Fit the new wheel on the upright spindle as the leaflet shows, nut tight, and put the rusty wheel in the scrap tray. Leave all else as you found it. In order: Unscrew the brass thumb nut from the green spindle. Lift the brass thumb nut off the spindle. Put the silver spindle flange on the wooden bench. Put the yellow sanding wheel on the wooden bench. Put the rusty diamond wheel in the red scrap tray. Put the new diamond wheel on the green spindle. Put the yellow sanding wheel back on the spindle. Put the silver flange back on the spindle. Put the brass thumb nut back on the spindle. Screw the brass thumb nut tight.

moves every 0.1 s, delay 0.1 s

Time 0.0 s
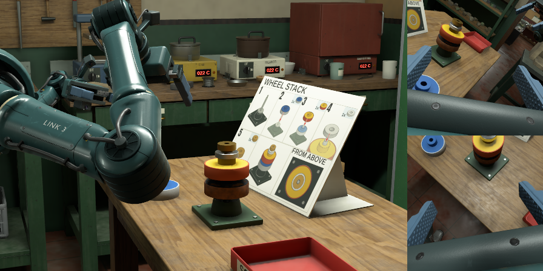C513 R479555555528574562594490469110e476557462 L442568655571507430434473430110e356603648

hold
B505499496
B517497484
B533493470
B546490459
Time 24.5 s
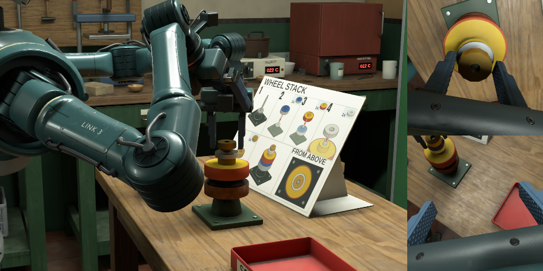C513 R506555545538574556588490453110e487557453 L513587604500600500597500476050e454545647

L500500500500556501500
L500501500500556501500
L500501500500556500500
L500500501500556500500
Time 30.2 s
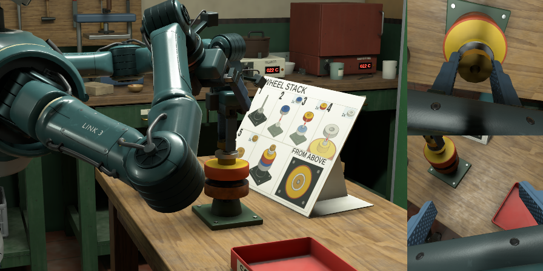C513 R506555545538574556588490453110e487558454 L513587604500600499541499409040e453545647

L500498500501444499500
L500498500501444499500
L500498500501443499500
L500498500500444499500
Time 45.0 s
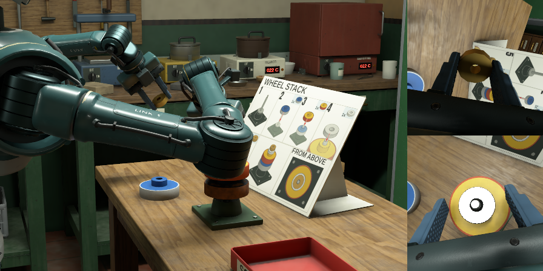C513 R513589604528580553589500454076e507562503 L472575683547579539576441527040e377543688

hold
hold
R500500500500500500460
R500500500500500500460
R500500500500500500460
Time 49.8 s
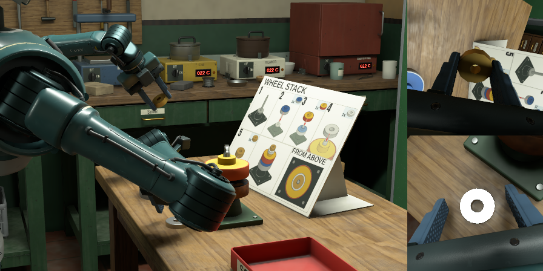C513 R485617593521580556593500464076e500576492 L472575683547579539576441527040e377543688

R504445500500503500500e514471510
R506445500500503500490
R514449503500504500500
R524454507500504500500
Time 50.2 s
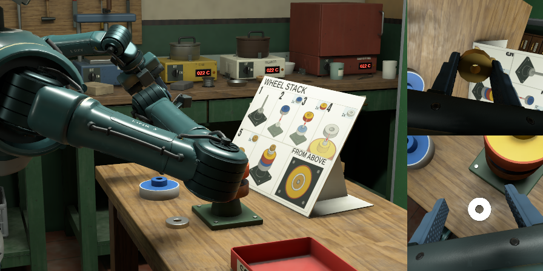C513 R488594593524580555592500460068e506565496 L472575683547579539576441527040e377543688

R537466512500504500500
R545478515500503500500
R543489514500503500500
R534495512
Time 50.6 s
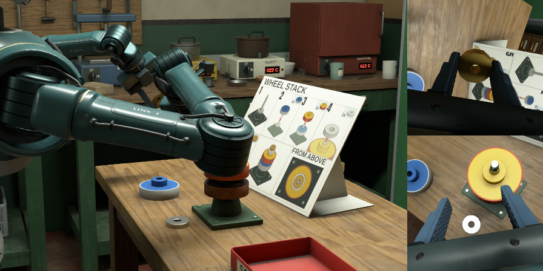C513 R504581598527580554589500455066e507558500 L472575683547579539576441527040e377543688

R519498507
R507499502
hold
R500500500500501500500
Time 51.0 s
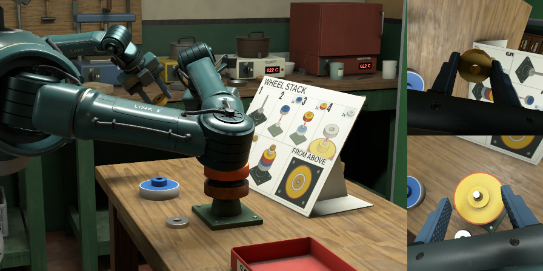C513 R511580601528580553589500454066e507558501 L472575683547579539576441527040e377543688

R500501500
hold
hold
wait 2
R499500500
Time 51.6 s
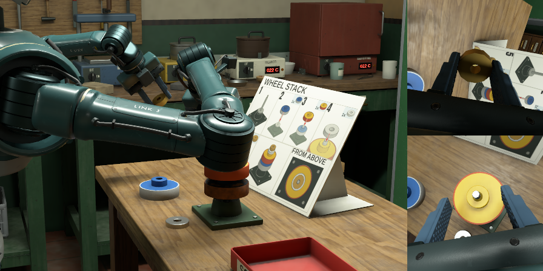C513 R511581601528580553588500453066e507558501 L472575683547579539576441527040e377543688

hold
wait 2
R503510504
R505520509
R505525509
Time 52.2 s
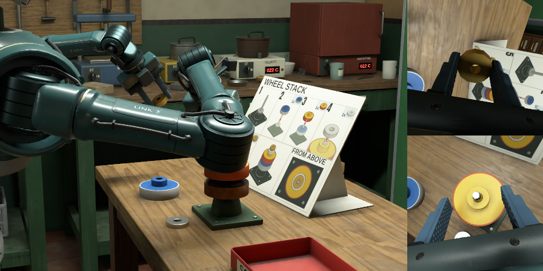C513 R512585602528580553588500453066e507560502 L472575683547579539576441527040e377543688

R504523507
R503521504
R502518503
R501510501
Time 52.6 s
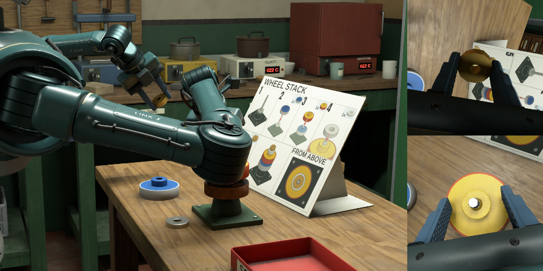C513 R513594605528580553588500453066e506565503 L472575683547579539576441527040e377543688

R500503500
hold
R500500500500500500460
R500500500500500500460
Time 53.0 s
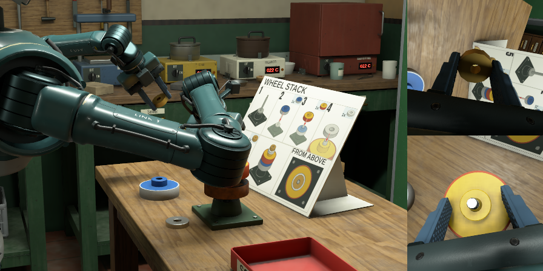C513 R513594605528580553588500453065e506565502 L472575683547579539576441527040e377543688

R500500500500500500460
R500500500500500500460
R500500500500500500460
R500500500500500500460
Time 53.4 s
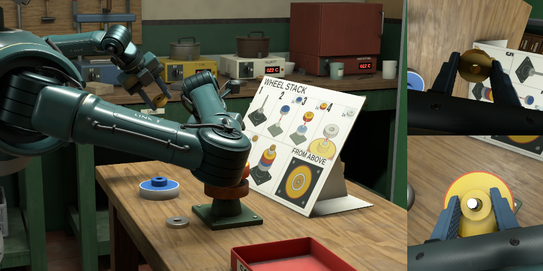C513 R513594605528580553589500453040e506565502 L472575683547579539576441527040e377543688

hold
hold
R500486500e503489500
R500472500
R500462499
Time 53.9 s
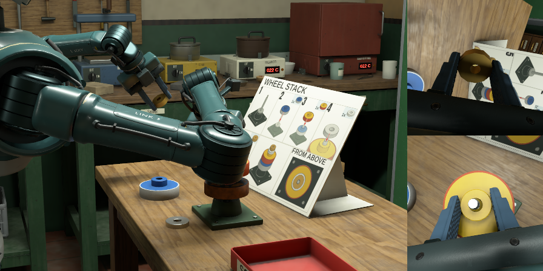C513 R513589605528580553588500453040e507561503 L472575683547579539576441527040e377543688

R499462499
R501462496
R503467490
R508479475500502500500
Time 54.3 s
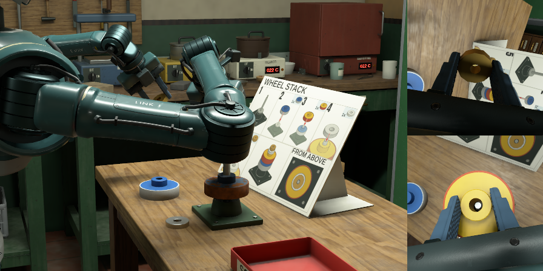C513 R514574603528580553588500453040e508554503 L472575683547579539576441527040e377543688

R514491460501505500500
R517500451501506500500
R517505450500506500500
R516516455499506500500
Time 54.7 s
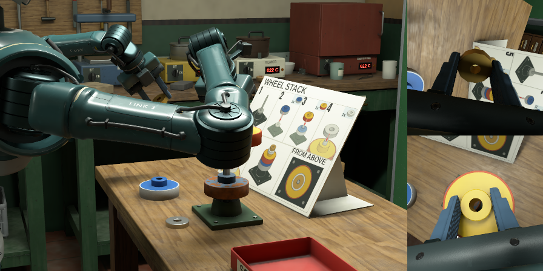C513 R520573584532580551585500447040e505554485 L472575683547579539576441527040e377543688

R514527462500506500500
R509540475500506500500
R505548487500506500500
R502552496499506500500
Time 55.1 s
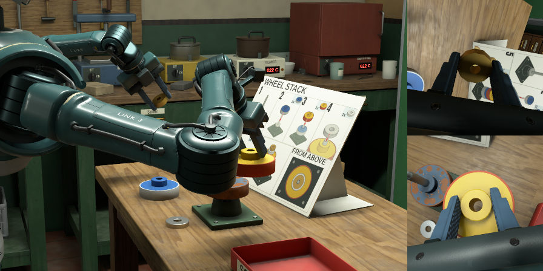C513 R524586573536580548580500440040e501559474 L472575683547579539576441527040e377543688

R501551498500506500500e493518497
R501551499500505500500e493519498
R501548499500505500500e494518501
R500538500500504500500
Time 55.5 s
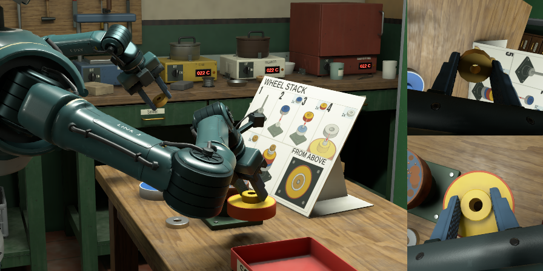C513 R525611572540580545575500434040e497569473 L472575683547579539576441527040e377543688

R500526500
R500517499500501500500
R500513499
R500507500
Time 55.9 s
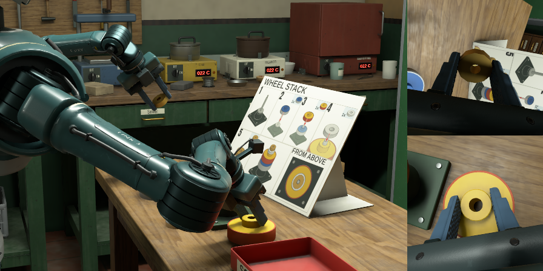C513 R525619572541580544573500432040e496572473 L472575683547579539576441527040e377543688

hold
hold
R499501499
R499501500500500500527
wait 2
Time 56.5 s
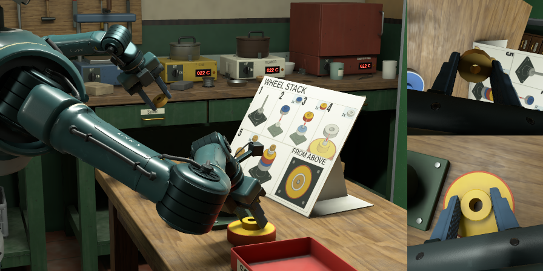C513 R525620572541580544573500432045e495573473 L472575683547579539576441527040e377543688

hold
hold
hold
R500497500
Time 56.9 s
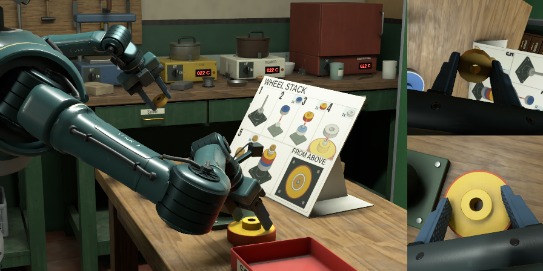C513 R525620572541580544573500432067e495573473 L472575683547579539576441527040e377543688

R499483500500498500500
R498468501500496500500
R496456502500495500500
R495450504500494500500
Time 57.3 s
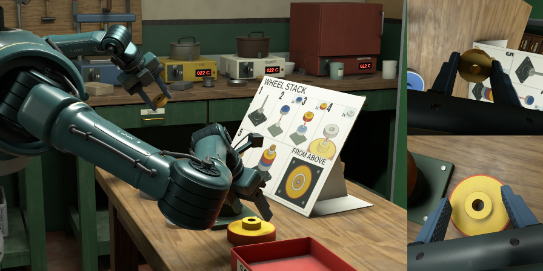C513 R525613572540580545575500434067e496571473 L472575683547579539576441527040e377543688

R494448507500493500500
R492450512500493500500e512477513
R487456523500493500500
R484465533499492500500
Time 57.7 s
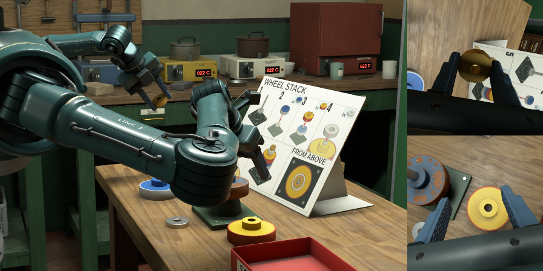C513 R522592575536580549581500441067e500562475 L472575683547579539576441527040e377543688

R481477542499492501500
R481487545500493501500
R483495541500495500500
R487497532500496499500
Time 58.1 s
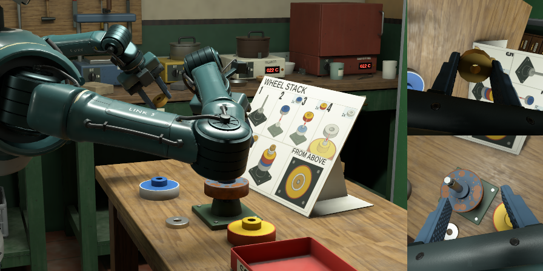C513 R514581594529580552587500451067e507558496 L472575683547579539576441527040e377543688

R492499518
hold
hold
hold
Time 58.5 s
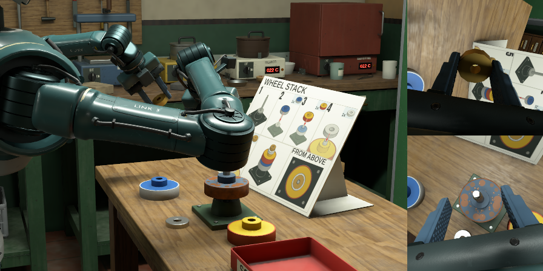C513 R511581601528580553588499453067e507558501 L472575683547579539576441527040e377543688

R502512503
R503525506
R504535507
R504536507
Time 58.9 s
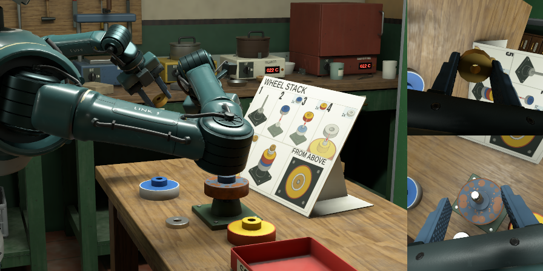C513 R512586602528580553588500453067e507561501 L472575683547579539576441527040e377543688

R504534506
R503529505
R502524503
R501519501
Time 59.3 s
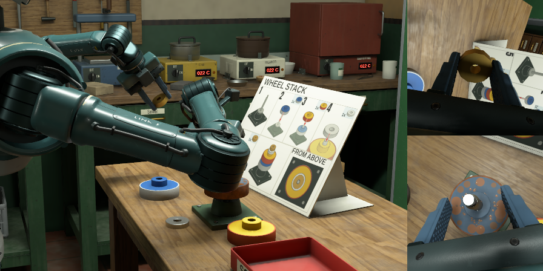C513 R513601605528580553589500454067e505569502 L472575683547579539576441527040e377543688

R500511500
hold
hold
R500500500500500500460
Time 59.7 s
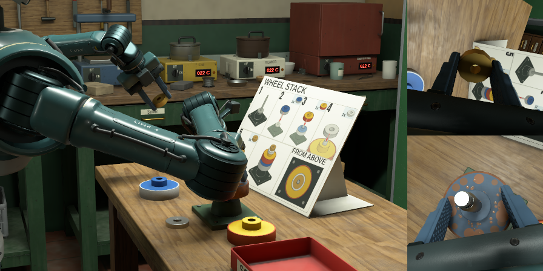C513 R513605605528580553589500454067e504570501 L472575683547579539576441527040e377543688

R500500500500500500460
R500500500500500500460
R500500500500500500460
R500500500500500500460
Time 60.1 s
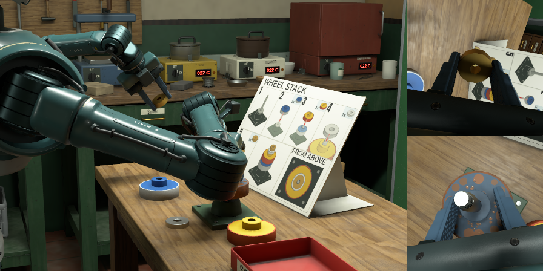C513 R513605605528580553589499454044e504570501 L472575683547579539576441527040e377543688

R500500500500500500490
R500500500500500500490
R500500500500500500490
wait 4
R500485500
R500469500
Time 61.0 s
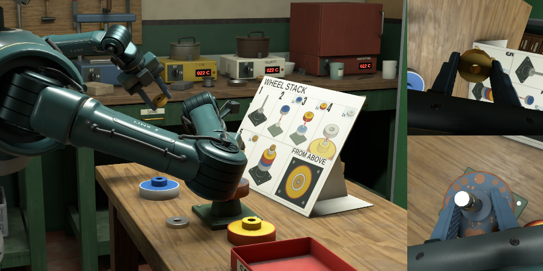C513 R513604605528580553589500454040e504570502 L472576683547579539576441527040e377543688

R500458500e507478504
R500458499501500500500e507476502
R500458499e506477503
R500458499
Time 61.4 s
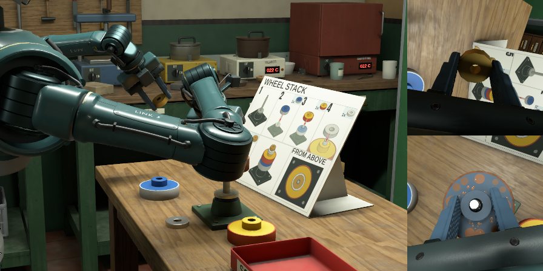C513 R513589605528580553589500454040e507563503 L472576683547579539576441527040e377543688

R500459495
R503465488500502500500
R510481471500507500500
R516497456500511500500
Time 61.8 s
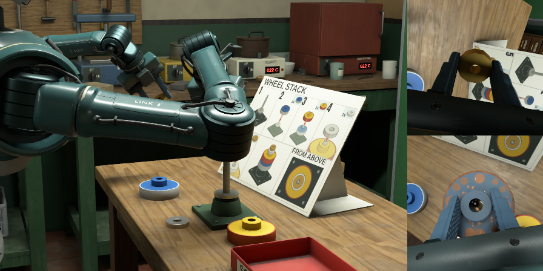C513 R515573599530580552586500450040e508554500 L472575683547579539576441527040e377543688

R518507447500513500500
R519509444500513500500
R519509444500513500500
R519509445500514500500
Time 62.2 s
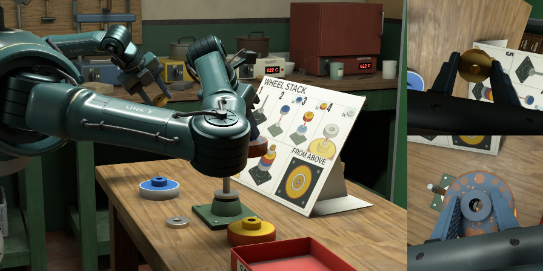C513 R523577576539580545575500434040e503556480 L472575683547579539576441527040e377543688

R519509445500514500500
R518509445500513500500
R518510445500513500500
R518512446500513500500e471490459
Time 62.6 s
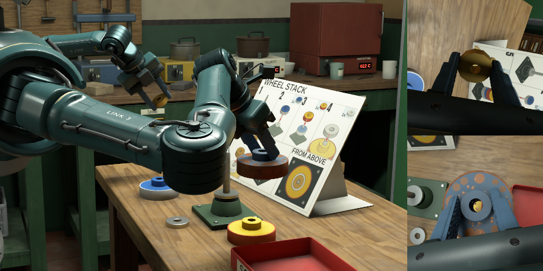C513 R531581553547580537561501421040e493555460 L472575683547579539576441527040e377543688

R518517447500514500500
R517522448500514500500
R516528452499514500500
R515532455499514500500
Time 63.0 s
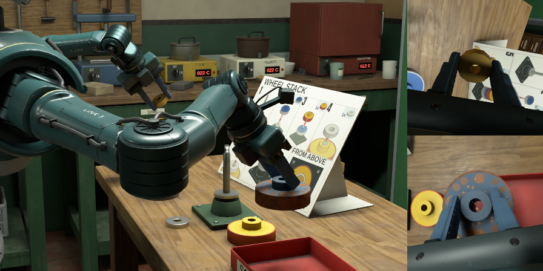C513 R538589533553580528546501411040e484552449 L472575683547579539576441527040e377543688

R512531463500511500500
R508526472500509500500
R504514485
R501504495
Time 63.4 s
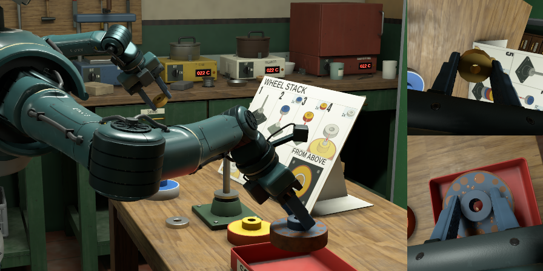C513 R542601519557580519532500405040e476551443 L472575683547579539576441527040e377543688

hold
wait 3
R500498501
hold
hold
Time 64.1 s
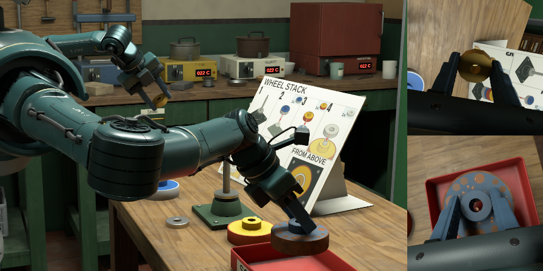C513 R543601519557580519532500405040e476551443 L472575683547579539576441527040e377543688

hold
R498511501
R496524501
R496532501
R497530500500501499500
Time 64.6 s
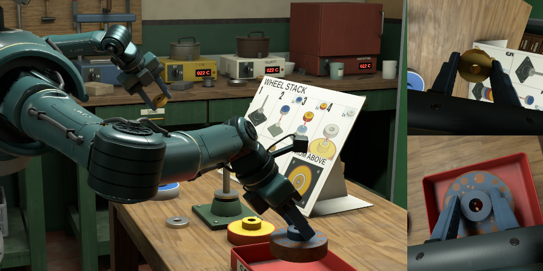C513 R542606519557580519532500405040e476552443 L472575683547579539576441527040e377543688

R498523500
R499516500500500500500
R500511500
R500509500
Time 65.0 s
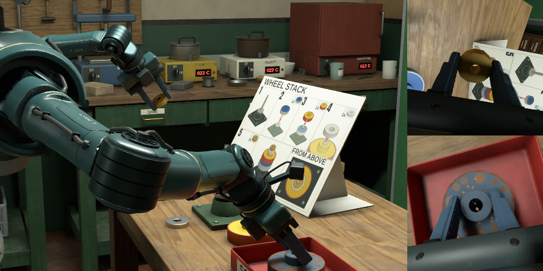C513 R541618519557580519531500405040e477556444 L472575683547579539576441527040e377543688

R500505500
hold
hold
R499501499
R499501499500500501526
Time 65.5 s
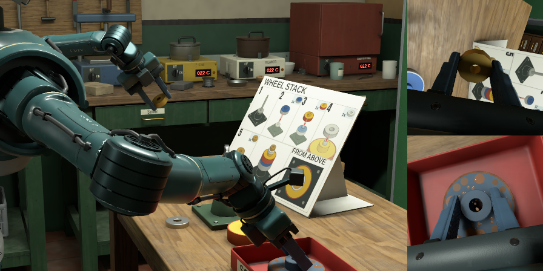C513 R541619520558580519532499405040e477556444 L472575683547579539576441527040e377543688

hold
hold
R500500500
hold
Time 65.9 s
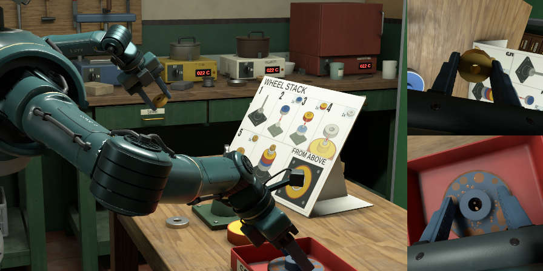C513 R541619519557580519532500405066e477556444 L472575683547579539576441527040e377543688

hold
R500497500
R498482500501496500500
R494467502500492500500
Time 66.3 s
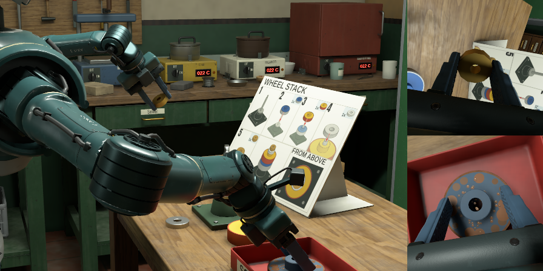C513 R541617519556580520534500406066e476555444 L472575683547579539576441527040e377543688

R485461512500488500500
R477465525500486500500
R471480536500486500500
R468494544500487500500e517509514
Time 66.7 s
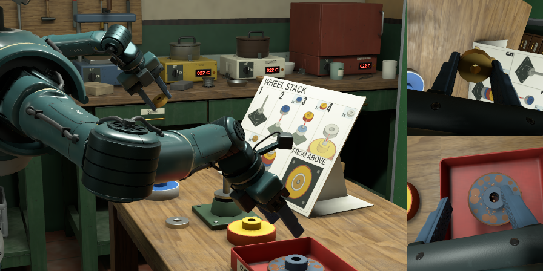C513 R534603526553580529548500412066e475551442 L472575683547579539576441527040e377543688

R467502548500488500500
R467502549500488500500
R466502549500487500500
R466502549500487500500
